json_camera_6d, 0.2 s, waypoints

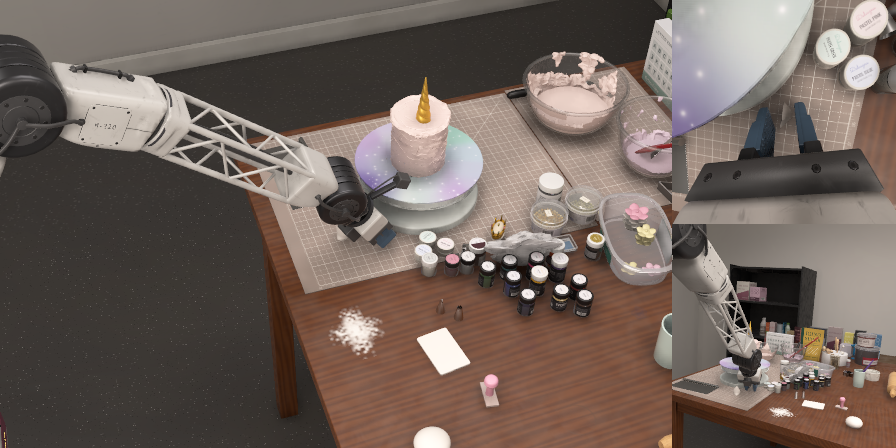R 86 16 1960, 45 40 80, 55 58 -60, 27. Camera 1405, -1 -72 -70
{"arm": {"position": [0.086, 0.016, 1.960], "rotation": [0.704, -0.709, -0.043, 0.547, 0.579, -0.605], "gripper": 0.027}}

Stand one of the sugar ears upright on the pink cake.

{"arm": {"position": [0.085, 0.016, 1.960], "rotation": [0.704, -0.709, -0.043, 0.547, 0.579, -0.605], "gripper": 0.024}}
